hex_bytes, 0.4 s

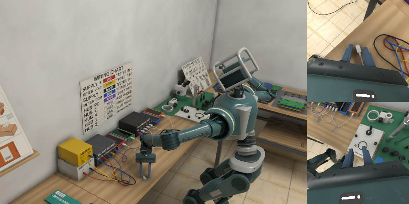R 491 828 2045, -67 74 -5, -7 1 100, 26. L -1 1071 1316, 1 74 -68, -100 1 0, 32. Base. Camera 1087, 2 43 90, 100 -4 0

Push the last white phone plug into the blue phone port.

800800800800800800C387EB7FF8197FB8097F9FFF800800800
